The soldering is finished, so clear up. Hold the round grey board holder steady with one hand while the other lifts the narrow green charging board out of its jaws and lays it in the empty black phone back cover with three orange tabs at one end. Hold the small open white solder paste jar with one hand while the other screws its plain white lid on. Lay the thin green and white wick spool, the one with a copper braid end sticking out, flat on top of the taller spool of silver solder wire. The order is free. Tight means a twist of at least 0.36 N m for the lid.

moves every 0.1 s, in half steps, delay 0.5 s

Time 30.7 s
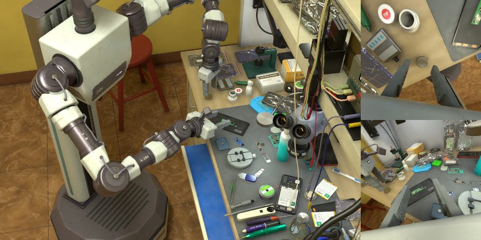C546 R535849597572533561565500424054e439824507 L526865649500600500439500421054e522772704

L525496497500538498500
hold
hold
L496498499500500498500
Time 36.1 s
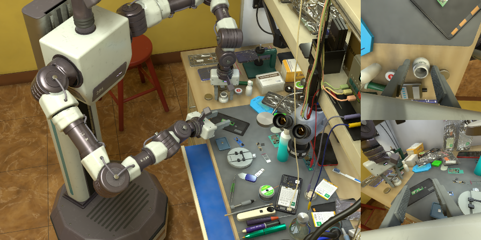C546 R535849597572533561565500424054e439824507 L538872645500600500400500505050e527774696

L446508515500388500500
L461518509500426500500
L477526505e502506498
L490520501e504502497
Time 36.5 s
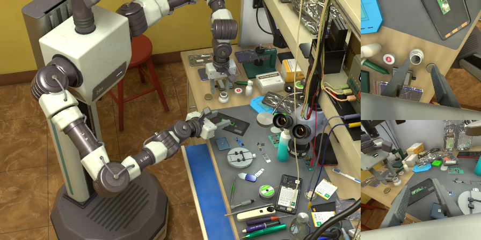C546 R535849597572532561565500424054e439824507 L533863646500600500405500469050e525771700

L496508499500500500500e504500497
Le500502498
hold
hold
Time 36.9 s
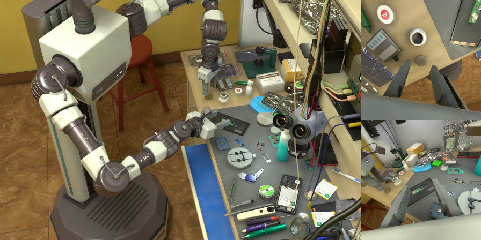C546 R535849597572533561565500424054e439824507 L523866649500600500442500419046e522773703

L498506500
L498518502
L498526502
L498526500
L498520500
